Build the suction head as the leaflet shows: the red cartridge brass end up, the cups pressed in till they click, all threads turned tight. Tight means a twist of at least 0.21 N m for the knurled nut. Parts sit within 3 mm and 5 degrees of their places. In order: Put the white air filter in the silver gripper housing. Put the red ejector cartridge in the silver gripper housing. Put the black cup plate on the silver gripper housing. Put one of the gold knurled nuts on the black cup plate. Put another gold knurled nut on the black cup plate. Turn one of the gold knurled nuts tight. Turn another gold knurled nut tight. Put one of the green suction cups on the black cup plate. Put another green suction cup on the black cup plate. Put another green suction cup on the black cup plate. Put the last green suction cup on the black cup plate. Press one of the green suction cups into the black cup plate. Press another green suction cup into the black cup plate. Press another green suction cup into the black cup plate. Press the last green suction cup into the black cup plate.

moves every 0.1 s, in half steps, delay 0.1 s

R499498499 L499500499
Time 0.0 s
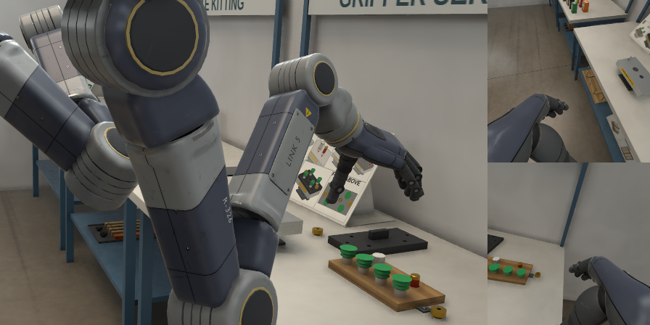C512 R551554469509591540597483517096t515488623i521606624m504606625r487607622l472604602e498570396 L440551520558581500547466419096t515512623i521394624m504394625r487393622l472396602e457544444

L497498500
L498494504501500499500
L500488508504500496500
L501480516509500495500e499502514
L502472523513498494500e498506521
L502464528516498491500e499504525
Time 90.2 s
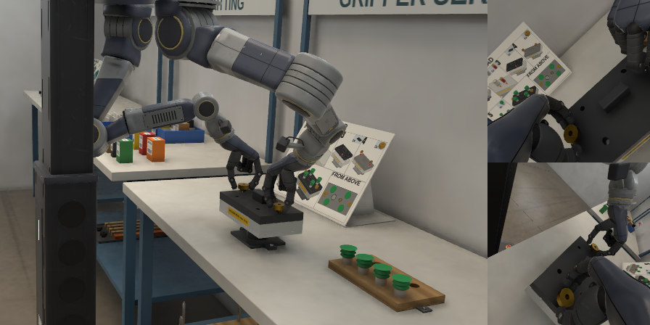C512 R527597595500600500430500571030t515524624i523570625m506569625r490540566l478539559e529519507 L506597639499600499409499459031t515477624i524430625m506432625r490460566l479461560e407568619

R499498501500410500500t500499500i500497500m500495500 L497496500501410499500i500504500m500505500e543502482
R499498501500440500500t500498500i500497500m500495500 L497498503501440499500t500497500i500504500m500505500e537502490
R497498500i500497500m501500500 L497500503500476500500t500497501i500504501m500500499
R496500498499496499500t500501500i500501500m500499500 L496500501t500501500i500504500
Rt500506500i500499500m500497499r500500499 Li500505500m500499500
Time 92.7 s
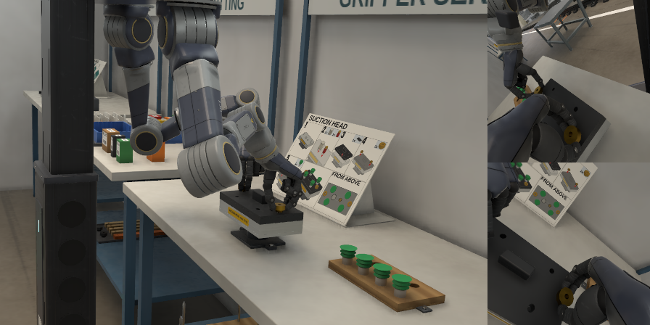C512 R528597594499600500593501536022t514528623i523565625m507563625r490543556l478542551e488556505 L506597638501600500499500600022t515473624i524436625m506436625r490457556l478458551e436572664

R494498503499564499500e464558582 L497498503501562501500
R493498504499522499500e461528541
Re462516521 L496500501500502500500
R496498504e464514517
Rt504512498i500495499m499494498e467512517 Lt500488497i499507498
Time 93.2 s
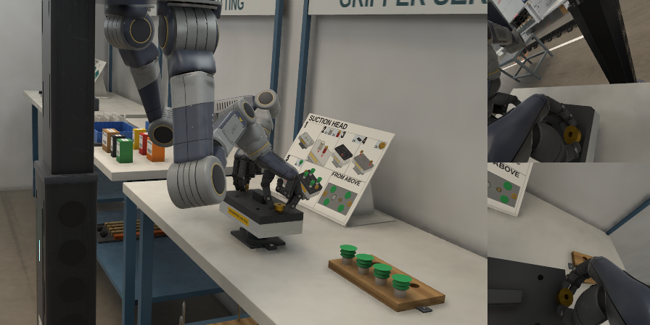C512 R528597594500600500600500497022t515527623i523565625m507563625r490543556l478542551e482567521 L506597638500600500536500593022t515473624i524436626m506436625r490457555l478458551e448566673

R496498504500502500500t501505499i500498499m500497499 L497498503500504500500t500495499i500503499m500503499
R496498504500508500500t500499500i500501500m500501500 L497498503500510500500t501500500i500499500m500499500e509492513
R496498504500504500500t500498500i499502500m500502500e505502509 L497500503500504500500t500502500i500498500m500498500e505492514
R496498504500492500500t500497500i499503500m500503500e516494491 L497500503500492500500t500503500i500497500m500497500e495498510
R497500503500462500500t500496500i500504500m500503500e535472449 L497500500500464500500t500504500i500497500m500497500e469512493
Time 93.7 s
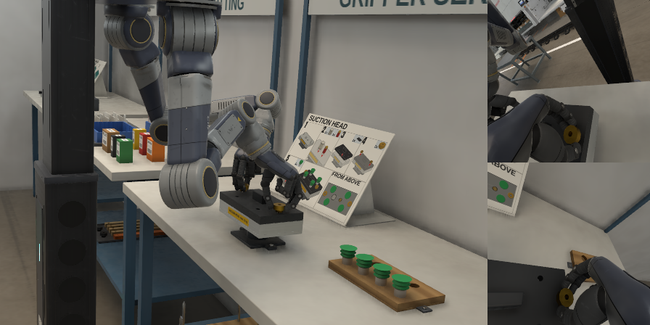C512 R528597594500600500600500495026t514525624i523567625m506565625r490543556l478542551e478569524 L506597639500600500539500592026t515474624i524434626m506433625r490457555l478458551e449565674

R496500501500428500500t500496500i500505500m500508500r500499502l500499501 L497500500500428500500t500505500i500493500m500494500r500501502l500501501
R496498498500408500500t501498500i501504500r500500504l501498505 L496500498500408500500r500502506l501502505
R497500497501398501500r500499504l500499503 L497500497501398499500i500497500r500501504l500501504
R497500497501396501500t500499501m500501500r500497504l501498505 L499498499501398499500r500503504l500501503
R499498499503404500500r500498504l500500503e596372442 L500498500499406499500r500502504l501502503
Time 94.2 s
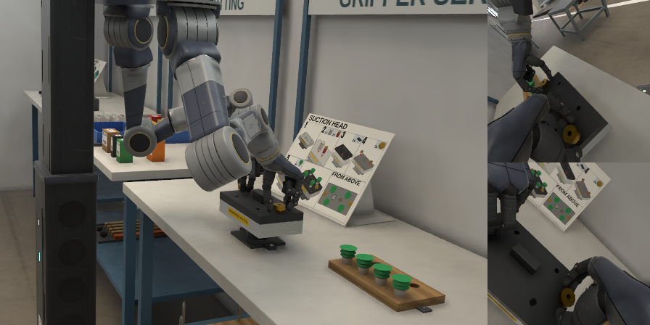C512 R527597595499600499575501566036t515521624i524572625m506573625r490542560l478541555e492552502 L506597639500600500463500593038t515479624i524427626m506427626r490458560l478460555e432573662

R500496500503414500500r500499505l500500502 L499500501500414500500l501502503
R501496501503438500500l500500502 L499500501501438499500
R501496501503462500500l501499502 L499498501501462499500r500500502l500500501
R499498501501472499500r500500501 L496498501500472500500l500499501
R496500501501474499500 L494500500500476500500r500499502
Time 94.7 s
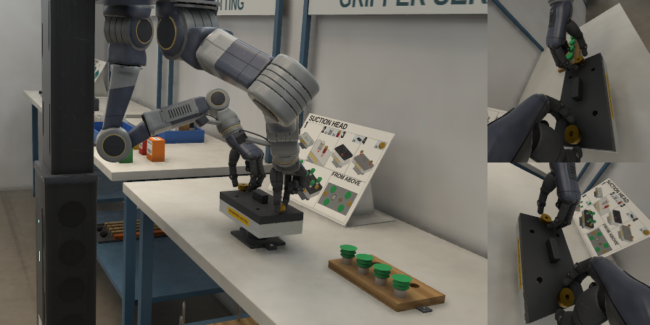C512 R528597594500600500523500597037t515520625i524572625m506573625r490540566l479539559e517520496 L506597639500600500416500555038t515480624i524427626m506427626r490461565l478462558e417575641

R496500501500474500500 L496500498501476499500l500499501
R494500500500472500500 L499498499501474499500
R500500500500474500500 L499500499500474500500
R503498500500476500500e532452538 L497500500500476500500e493496490
R501498501499470499500e492522488 L497500503500470500500
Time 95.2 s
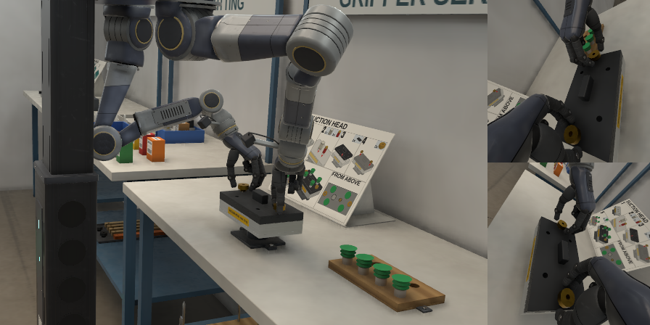C512 R528597594500600500498500600037t515520625i524572625m506573625r490540566l479539559e532499507 L506597638500600500405500532038t515480624i524427626m506427626r490460566l478461559e413573634

R496498501500458500500e472572469 L496498501500458500500
R493498498501452501500e470580473 L496498496500452500500
R494498500501450501500 L497500497501452499500
R499498501500444500500t500506500i500496500m500495500 L499502501500444500500t500495500i500506500m500506500e487488468
R498500504499422499500 L498502504500424500500
